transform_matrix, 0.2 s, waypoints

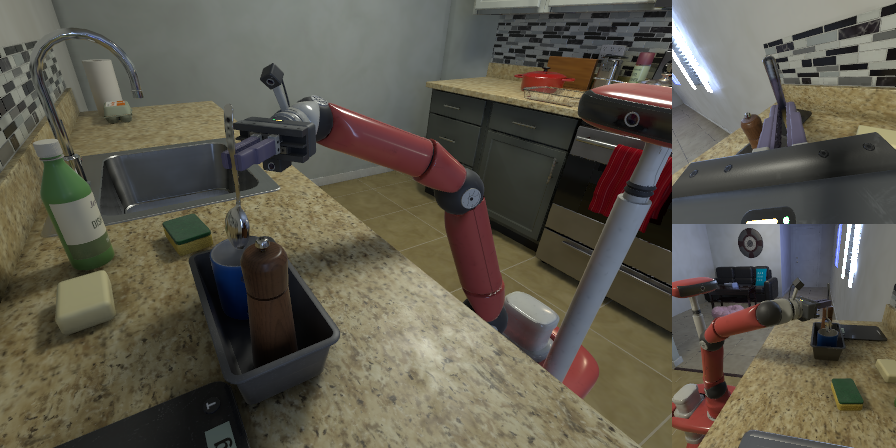R 631 -20 1132, 76 64 0, 64 -76 0, 9. Camera 724 410 1279, -42 -76 -49, -88 48 0
matrix: 0.003 0.644 0.765 0.631 0.003 -0.765 0.644 -0.020 1.000 0.000 -0.004 1.132; gripper: 0.009

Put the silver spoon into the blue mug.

matrix: 0.004 0.644 0.765 0.632 0.004 -0.765 0.644 -0.017 1.000 0.001 -0.006 1.099; gripper: 0.000
